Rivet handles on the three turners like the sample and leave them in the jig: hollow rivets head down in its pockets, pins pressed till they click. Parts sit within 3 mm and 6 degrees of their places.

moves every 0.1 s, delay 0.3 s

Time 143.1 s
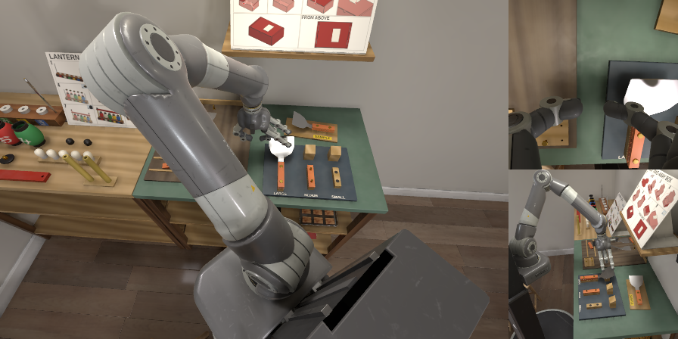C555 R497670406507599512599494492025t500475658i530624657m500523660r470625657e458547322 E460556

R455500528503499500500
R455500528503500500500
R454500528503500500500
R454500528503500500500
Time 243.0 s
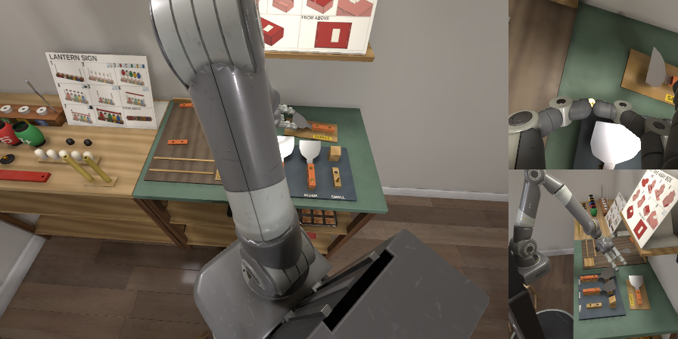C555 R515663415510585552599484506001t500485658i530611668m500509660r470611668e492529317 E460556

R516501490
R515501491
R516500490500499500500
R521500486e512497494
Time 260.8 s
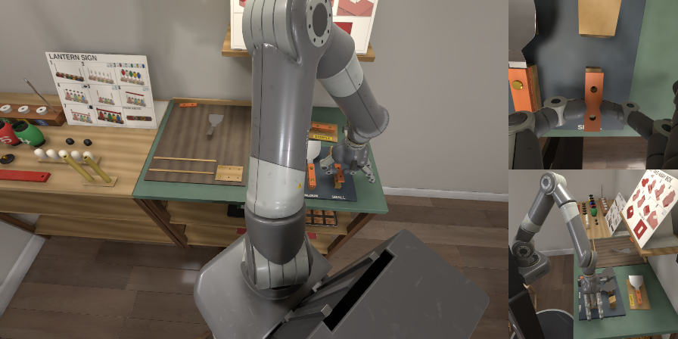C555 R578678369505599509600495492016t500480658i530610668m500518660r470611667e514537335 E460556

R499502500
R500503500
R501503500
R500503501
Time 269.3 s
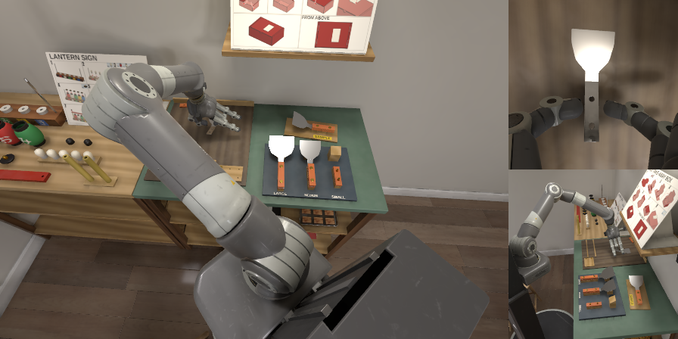C555 R453681434510597522599492490025t500475658i530622659m500523660r470623658e443568331 E460556

hold
R501505499
R501511499
R501514500
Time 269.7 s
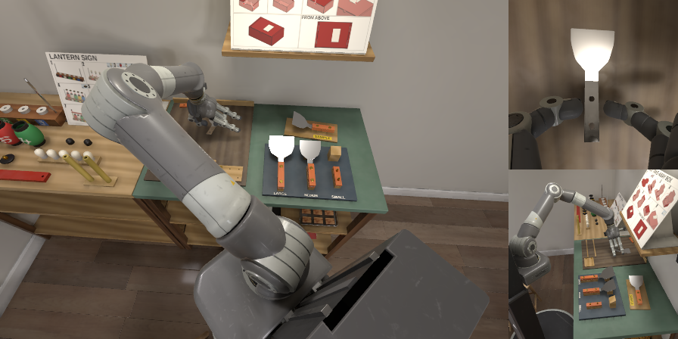C555 R453681434510597522599492489025t500475658i530622659m500523660r470623658e443568331 E460556

R501513500
R501511499
R500508499e496506500
R500504500
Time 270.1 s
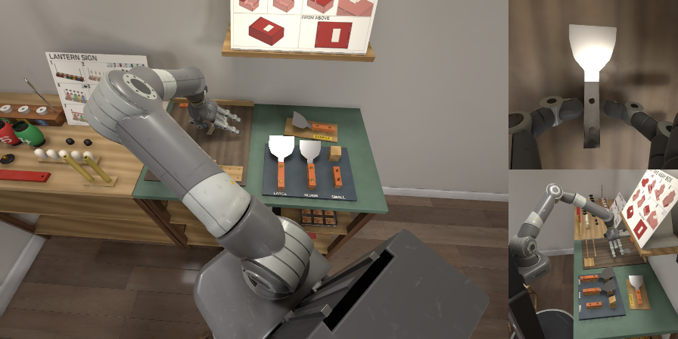C555 R453685434510597522599492489025t500475658i530622659m500523660r470623658e443571333 E460556

R499501500
hold
R500500500t500504500i500502498m500496500
Rt500505500m500495500
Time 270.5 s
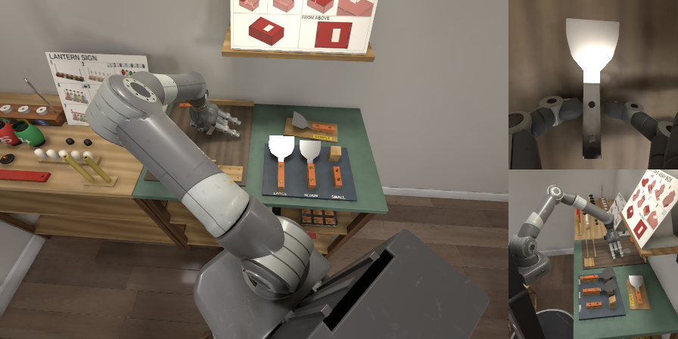C555 R453688434510597522599492489025t500475658i530622659m500523660r470623658e441572333 E460556

Rm500495500
Rt500500501m500498500
Rt500507496i500501499m500486492r500499500
Rt500516490i500498502m500473482r500496503
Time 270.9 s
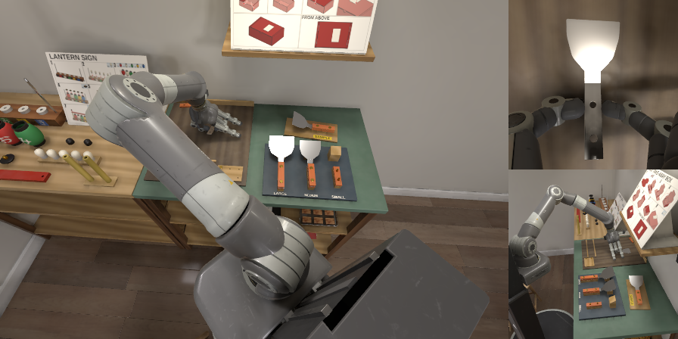C555 R453688434510597522599492489019t500478658i530622660m500520661r470623658e441572333 E460556

Rt500523484i500494505m500465473r500493506
Ri500492506m500467476r500493505
Rt500524484i500491506m500467477r500494504
Rt500521486i500491506m500471482r500493505
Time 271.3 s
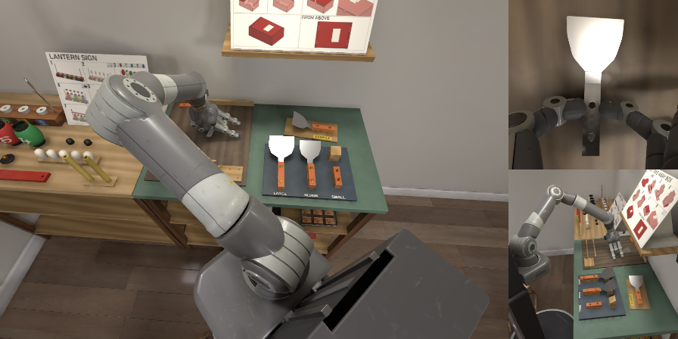C555 R453688434510597522599492489015t500479658i530619662m500517659r470616664e442572333 E460556

Rt500518488i500492505m500476487r500492505
R500499500t500515490i500492505m500482491r500492505
R500493500t500512492i500492505m500486494
R499486500t500514491i500492504m500484492r500494504
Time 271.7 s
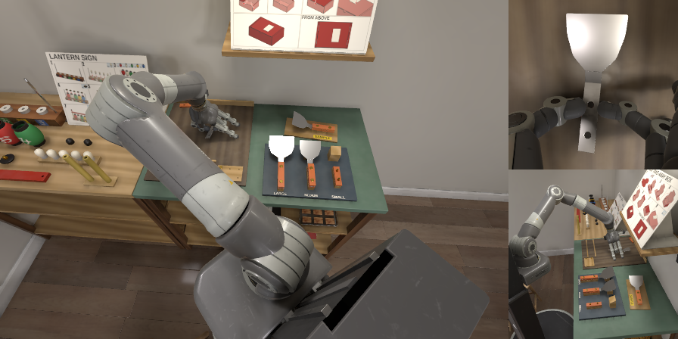C555 R453688434510597522599492489014t500478660i530608670m500515659r470609669e441572333 E460556

R500479500t500512492m500485492r500495503
R501473500t500509494m500489494r500498501
R501465500t500510493i500497501m500487492r500502499
R502458500t500511492m500485491r500502499
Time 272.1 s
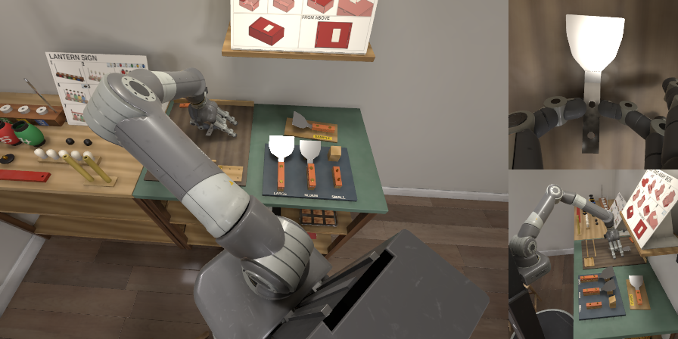C555 R453683434510597522599492489014t500479659i530598675m500516661r470602674e442569331 E460556

R509458496499500500500t500512492i500498501m500483490r500502499
R519462491t500513492i500499500m500480488r500503498
R531473486t500515491m500478487
R539484482499500500500m500477486
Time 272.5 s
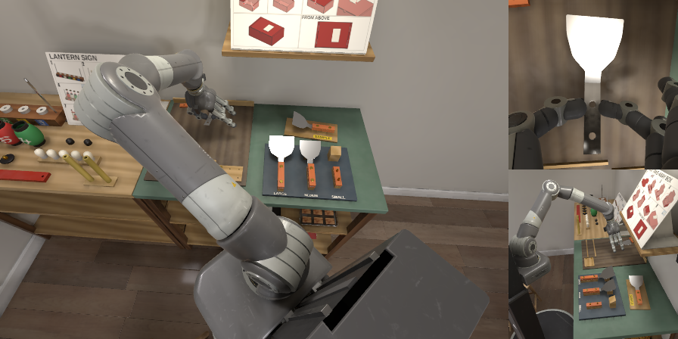C555 R455666433510597522599493489014t500480658i530595676m500517661r470603673e446561327 E460556

R542493480m500478486r500500499
R543498481r500499500
R543500480r500497501
R543500480499500499500r500494503
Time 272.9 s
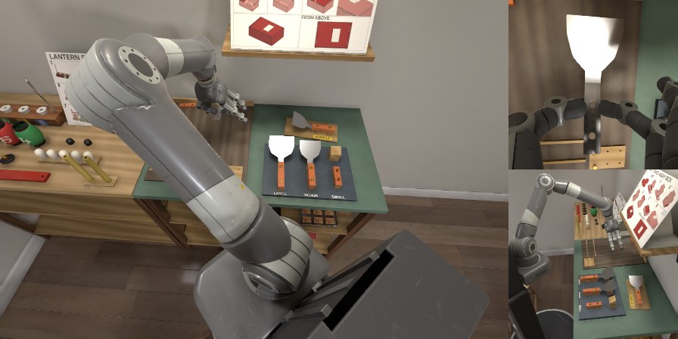C555 R471658426509597521599493489014t500480658i530594676m500517661r470606672e454550321 E460556

R543499480
R543499480499500500500r500494503
R544500479
R544500480r500496502
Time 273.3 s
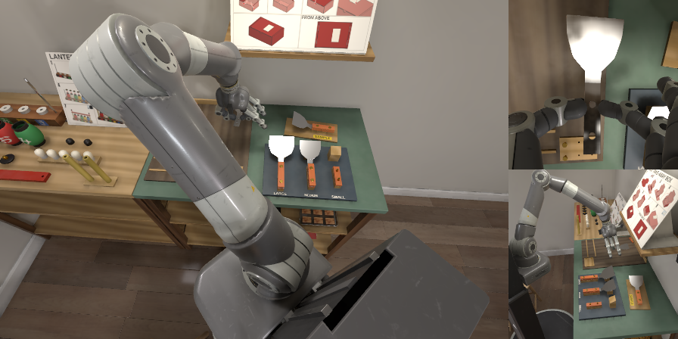C555 R492658416510597521599493489014t500480658i530594676m500517661r470600674e462542319 E460556

R543500480499500499500
R542500480
R543499480
R544499480499500500500
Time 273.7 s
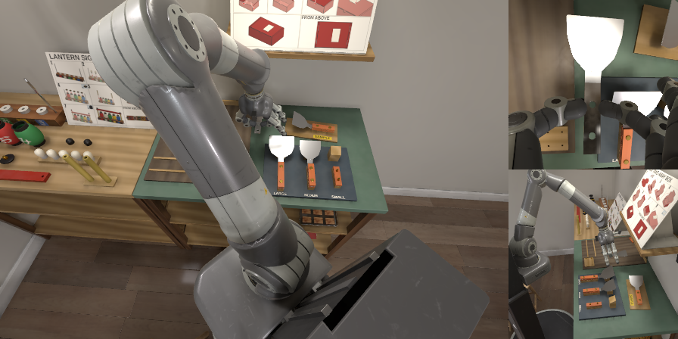C555 R509658408509598520599493490014t500480658i530594676m500517661r470596676e473536317 E460556

R543500480
R543500480
R543500480
R543499480
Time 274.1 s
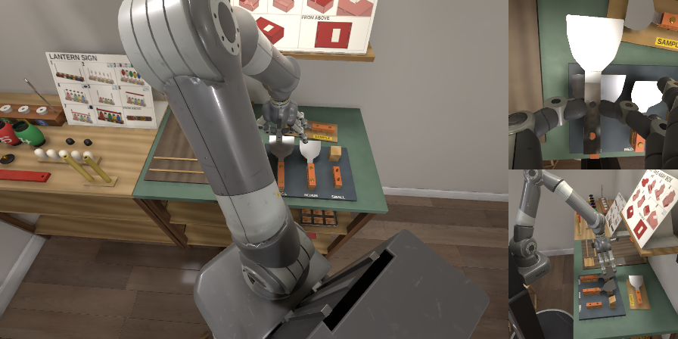C555 R528658399509598519599493490014t500480658i530594676m500517661r470595676e484531316 E460556

R543499480
R543500480499500500500
R543500480
R543500480499500499500
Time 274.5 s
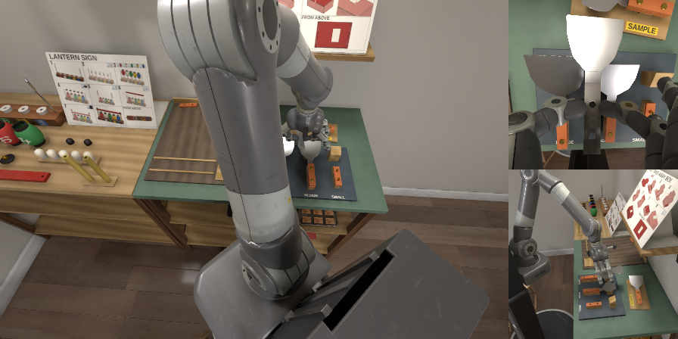C555 R547658390509598519599493490014t500480658i530594676m500517661r470595676e494528315 E460556

R543501480
R542505481
R538515483499500500500
R531525486
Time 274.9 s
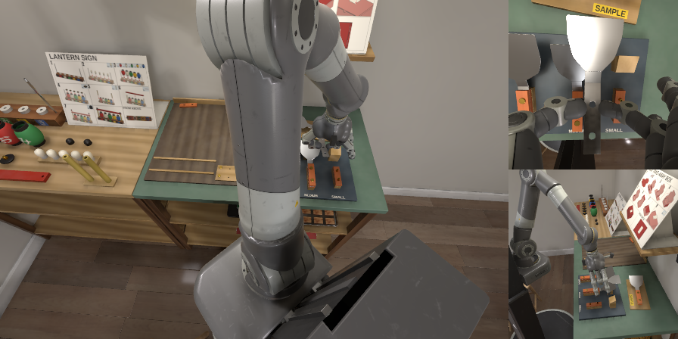C555 R566658381509598518599493491014t500480658i530594676m500517661r470595676e503528317 E460556

R518531492
R506532497
R499527499500500499500
R499520500
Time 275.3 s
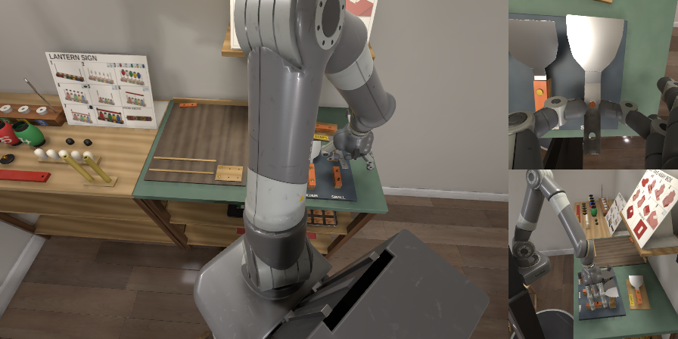C555 R579668375508598517599493491014t500480658i530594676m500517661r470595676e511532327 E460556

R499515500
R499511500t500513491m500480488r500499500
R499506500t500510494i500498501m500485492r500498501
Rt500507496i500497501m500490495r500497501
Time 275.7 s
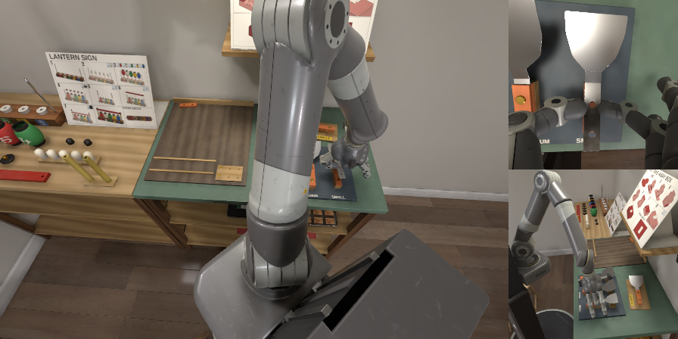C555 R579678374509598517599492491014t500480658i530594676m500517661r470595676e515536333 E460556

Ri500498501r500498500
Ri500501500r500500499
hold
hold
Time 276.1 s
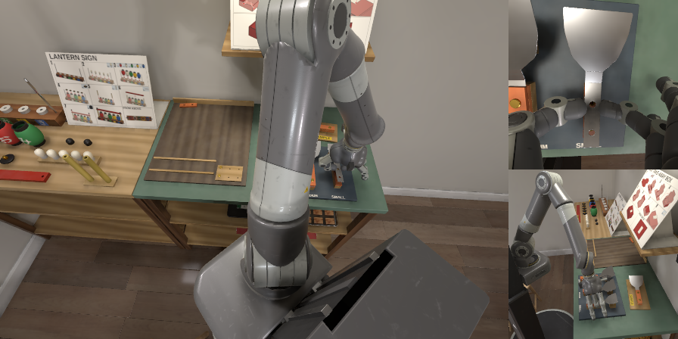C555 R579680374509598517599492491014t500480658i530594677m500517661r470592677e516536334 E460556

hold
R500501500
R500503500
R500503500
R500503500
hold
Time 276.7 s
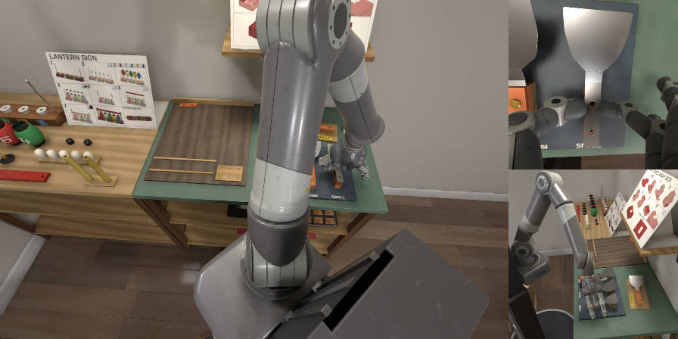C555 R579680374509598517599492491014t500480658i530594677m500517661r470593676e516537335 E460556

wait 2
R500500500
R499501501
R499502500
R500502500
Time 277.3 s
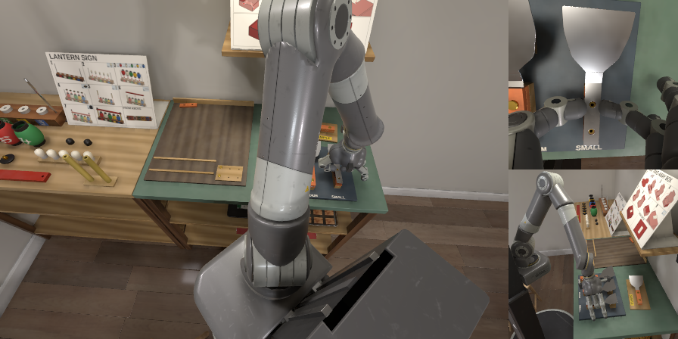C555 R579681374509598517599492491014t500480658i530594677m500517661r470593676e516537335 E460556

hold
hold
hold
R500500500t500503498m500495497
